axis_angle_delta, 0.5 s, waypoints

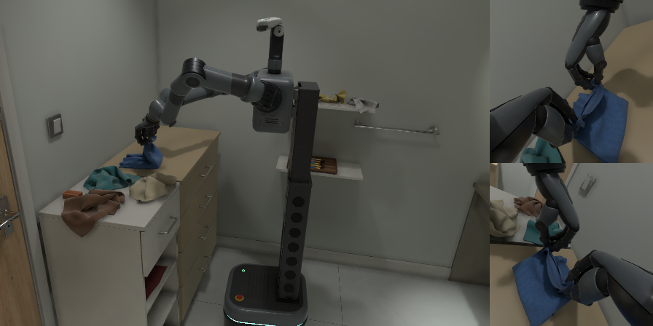R 655 -76 1085, -1 3 -100, 77 63 2, 0, tips 16 44 123, 25 62 124, 6 60 125, -13 56 121. L 645 38 1086, 0 -3 -100, -89 45 -1, 0, tips 18 -44 121, 25 -59 124, 6 -58 124, -13 -54 120. Base. Camera 37 1776 1735, 6 -92 -38, -99 -9 5

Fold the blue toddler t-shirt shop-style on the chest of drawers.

right position: 4.5 0.2 -2.6; rotation: -0.58 -0.69 -0.44 0.1; gripper: 0.0; thumb: 0.3 1.8 -0.8; index: -0.1 -0.8 -0.2; middle: 0.0 -0.8 -0.3; ring: 0.0 0.0 0.0
left position: 4.5 0.3 -2.6; rotation: 0.42 -0.86 0.28 0.2; thumb: 0.0 -0.9 -0.4; index: -0.1 1.1 -0.4; middle: 0.0 0.4 -0.2; ring: 0.0 -0.1 0.0
base: 0.0 0.0 0.0
